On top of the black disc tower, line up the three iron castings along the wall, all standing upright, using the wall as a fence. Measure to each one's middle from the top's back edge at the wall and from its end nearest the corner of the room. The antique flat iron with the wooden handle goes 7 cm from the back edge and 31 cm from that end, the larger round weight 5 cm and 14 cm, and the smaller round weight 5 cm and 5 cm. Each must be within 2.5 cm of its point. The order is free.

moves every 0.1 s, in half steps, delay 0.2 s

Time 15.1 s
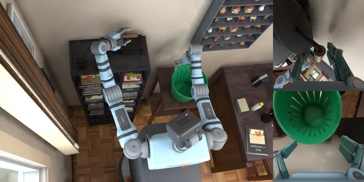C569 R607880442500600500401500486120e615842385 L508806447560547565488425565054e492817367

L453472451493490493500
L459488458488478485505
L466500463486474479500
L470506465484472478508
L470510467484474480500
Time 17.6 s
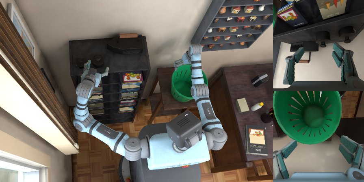C569 R607880442500600500401500486120e615842385 L472815402518558579402500522086e457837334

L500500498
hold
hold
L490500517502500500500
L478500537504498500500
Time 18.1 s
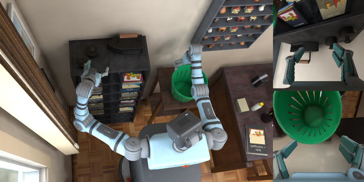C569 R607880442500600500401500486120e615842385 L472815402518559579403500522086e457837334

L464500558506496499500
L455500573506496499500
L452506581504494500500
L460514577500494502500
L476530563490494505500
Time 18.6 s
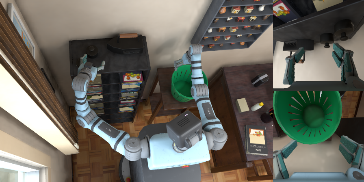C569 R607880442500600500401500486120e615842385 L465815413518556580402501522086e461836341

L495544547483494506500
L504548540481494506500
L508542533483496506500
L507536527488498505500
L504526522
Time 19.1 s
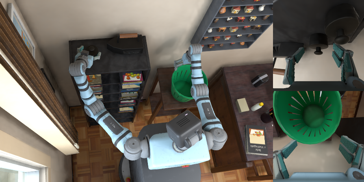C569 R607880442500600500401500486120e615842385 L460824428516565574402501520086e471832353

L501514512
L500504502500498502500
hold
L502498498500500500460
L502500500500500500460
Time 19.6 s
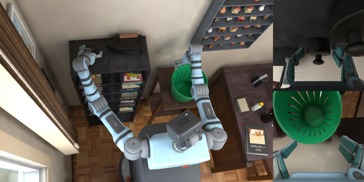C569 R607880442500600500401500486120e615842385 L461830433514569571402500519086e474832356

L500500500500500500460
L500500500500500500460
L500500500500500500490
L500500500500500500490
L500496500500500500490
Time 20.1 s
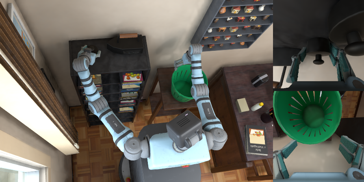C569 R607880442500600500401500486120e615842385 L461830433514569571402500519067e474833356

L500486500
L500474500
L502472500
L504482496
L505484491
hold
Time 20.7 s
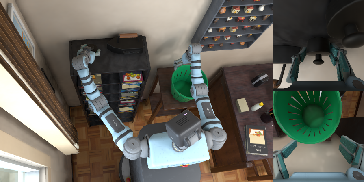C569 R606880442500600500401500486120e615842385 L460828434514570570402500519067e475830357

hold
L504494516500496500500
L506496536500494500500
L511500543502494500500
L510502537502494502500
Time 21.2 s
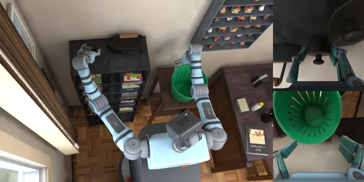C569 R607880442500600500401500486120e615842385 L461827435513570570402500518067e476828358

L509506525502494502500
L505506512
L504502500
L502500496500500500513
hold
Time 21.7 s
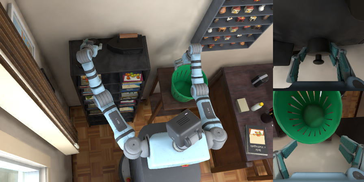C569 R607881442500600500401500486120e615842385 L462830444510570571401500514067e481826361

hold
hold
hold
L500502500
hold
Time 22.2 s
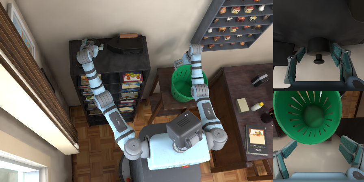C569 R607880442500600500401500486120e615842385 L462830444510570571401500514080e481825361

hold
hold
hold
L498484480
L494468460
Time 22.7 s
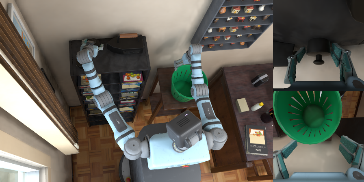C569 R607880442500600500401500486120e615842385 L462830444510570571401500514080e481826361

L490454443502500500500
L485446433504500500497
L468440427510496503500
L450440425517490504494
L447458419516486500500
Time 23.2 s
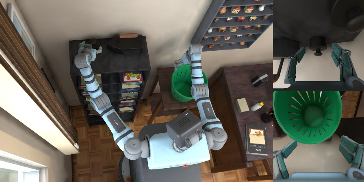C569 R607880442500600500401500486120e615841385 L460821434509568573401499513080e476827358

L453476413512484495500
L470494423507486493500
L484504443503490494500
L495508468499496494500
hold
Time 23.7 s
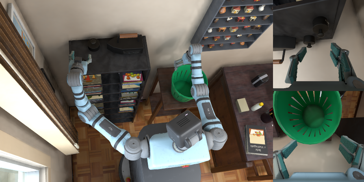C569 R607880442500600500401500486120e615841385 L449812413498558581400498499074e461832342

hold
hold
L501514506496496500500
L499530510494492501500
L499546514492490499500
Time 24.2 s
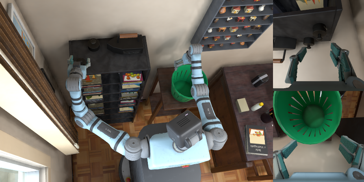C569 R607880442500600500401500486120e615842385 L448813409498559581400500498074e459833338

L500552516492488499500
L498548516494490501500
L499542514496492500500
L499534512
L499524508498498500500
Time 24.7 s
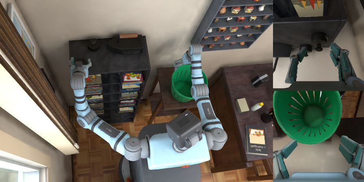C569 R607880442500600500401500486120e615842385 L448824413491563577401500489074e461839339

L500514502
hold
hold
L500498500500500500460
L500500500500500500460
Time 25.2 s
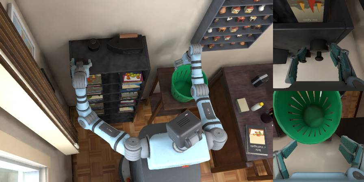C569 R607880442500600500401500486120e615842385 L448830415490564576401500487074e462843339

L500500500500500500460
L500500500500500500460
L502498500500500500460
L502498500500500500490
L500496500500500500490
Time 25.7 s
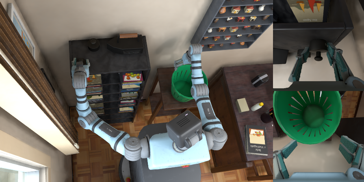C569 R607880442500600500401500486120e615842385 L448830415490564576401500487053e462843339

L500486500500500500490
L502474500
L504476498
L504484496
hold
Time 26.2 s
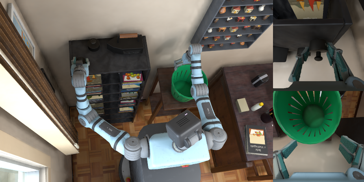C569 R607880442500600500401500486120e615842385 L447827415490565575401500487053e462841341

hold
hold
hold
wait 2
L504496498
hold
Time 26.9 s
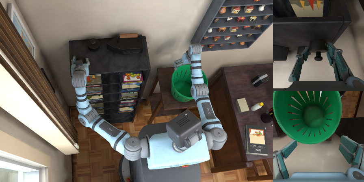C569 R607880442500600500401500486120e615842385 L447826415490565576401500487053e463840341

hold
hold
L497496514
L492496535
L486496558
L481496570
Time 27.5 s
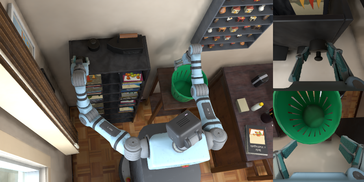C569 R607880442500600500401500486120e615842385 L447826417490565575401500487053e463840342

L480496577
L482496572
L486498554
L492502535
L496506519
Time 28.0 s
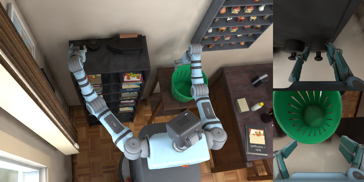C569 R607880442500600500401500486120e615842385 L442827436491566575401501488053e472830354

L497510510
L498506504
L500502502500500500513
hold
hold
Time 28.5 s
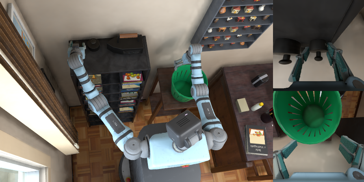C569 R607880442500600500401500486120e615842385 L440830441490564576401500487053e474827357

L502500498
hold
hold
hold
hold
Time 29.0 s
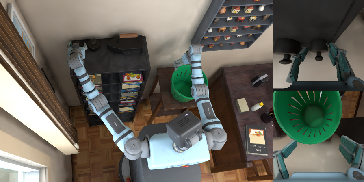C569 R607880442500600500401500486120e615842385 L440830441490565576401500487066e475827357

L504484481
L506468459
L510458441
L514454426500500500500
L525460413
L533470410
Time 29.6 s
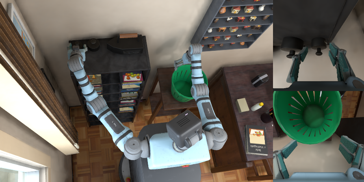C569 R607880442500600500401500486120e615841385 L442824434489564576401500486066e472829354

L528482427
L522488445
L511496473
L505500491
hold
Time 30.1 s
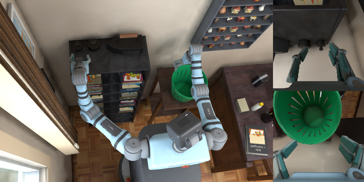C569 R607880441500600500401500486120e615841385 L448817414488563576401499485066e464834345

hold
hold
hold
L500498498
L498498498
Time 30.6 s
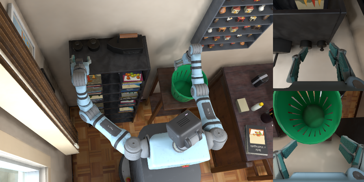C569 R607880442500600500401500486120e615842385 L449817413490565576401500487066e464834345

hold
hold
hold
hold
hold
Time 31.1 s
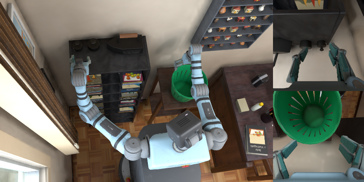C569 R607880442500600500401500486120e615842385 L448817412490565576401500487066e464834345

hold
hold
hold
hold
hold
